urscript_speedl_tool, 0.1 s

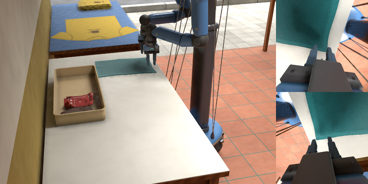R 31 852 2219, 0 100 0, -99 0 -16, 36. L 67 852 2007, 0 100 0, 99 0 16, 30. Base. Camera 909, -1 47 88, 100 2 0

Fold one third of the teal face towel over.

speedl(in_tool([0.024, -0.013, 0.078, 0.00, -0.01, 0.09]), a=5) # right
rq_move(158) # right
speedl(in_tool([-0.027, 0.027, 0.080, 0.00, 0.01, 0.09]), a=5) # left
rq_move(160) # left
set_base([0.000, 0.000, 0.00])
